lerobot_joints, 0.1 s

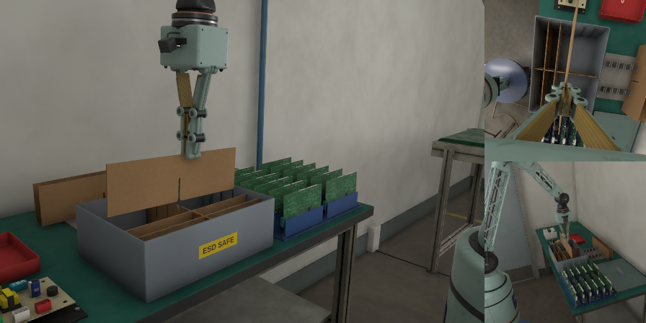R joints -19 22 118 3 39 -75, 618 211 971, 1 4 -100, 100 1 1, 2. Torso joints 24. Base. Camera -64 757 1160, 68 -70 -24, -71 -70 2
{"j1.pos": -18.6, "j2.pos": 21.6, "j3.pos": 118.4, "j4.pos": 3.3, "j5.pos": 39.0, "j6.pos": -74.7, "grip.pos": 1, "t1.pos": 24.4, "forward.pos": 0.0, "left.pos": 0.0, "turn_left.pos": 0.0}

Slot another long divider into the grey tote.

{"j1.pos": -18.3, "j2.pos": 22.1, "j3.pos": 119.0, "j4.pos": 3.4, "j5.pos": 37.7, "j6.pos": -75.0, "grip.pos": 0, "t1.pos": 24.4, "forward.pos": 0.0, "left.pos": 0.0, "turn_left.pos": 0.0}
